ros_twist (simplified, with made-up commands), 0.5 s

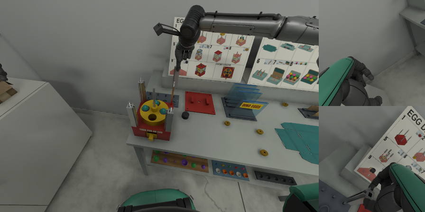R 628 -154 1012, -1 1 -100, 97 -22 -1, 10, tips 15 28 124, 15 63 125, 6 45 63, -10 43 56, -22 42 51. L 454 440 1087, 0 0 -100, -97 25 0, 24, tips 15 -20 124, 15 -74 125, 6 -44 74, -10 -40 66, -22 -39 60. Base. Head -6 41. Camera 137 -9 1294, 66 -8 -75, -11 -99 1

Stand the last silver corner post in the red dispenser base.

right_twist: {linear: {x: -0.023, y: 0.015, z: 0.116}, angular: {x: 0.00, y: 0.00, z: 1.01}}
right_gripper: {position: 0.000}
right_thumb: {thumb_x: 0.000, thumb_y: 0.000, thumb_z: 0.000}
right_index: {index_x: 0.000, index_y: 0.000, index_z: 0.000}
right_middle: {middle_x: 0.000, middle_y: 0.000, middle_z: 0.000}
right_ring: {ring_x: 0.000, ring_y: 0.000, ring_z: 0.000}
right_little: {little_x: 0.000, little_y: 0.000, little_z: 0.000}
left_twist: {linear: {x: 0.000, y: 0.000, z: 0.000}, angular: {x: 0.00, y: 0.00, z: 0.00}}
left_gripper: {position: 0.024}
left_thumb: {thumb_x: 0.000, thumb_y: 0.000, thumb_z: 0.000}
left_index: {index_x: 0.000, index_y: 0.000, index_z: 0.000}
left_middle: {middle_x: 0.000, middle_y: 0.000, middle_z: 0.000}
left_ring: {ring_x: 0.000, ring_y: 0.000, ring_z: 0.000}
left_little: {little_x: 0.000, little_y: 0.000, little_z: 0.000}
cmd_vel: {linear: {x: 0.000, y: 0.000}, angular: {z: 0.000}}
head: {pan: 0.00, tilt: 0.00}
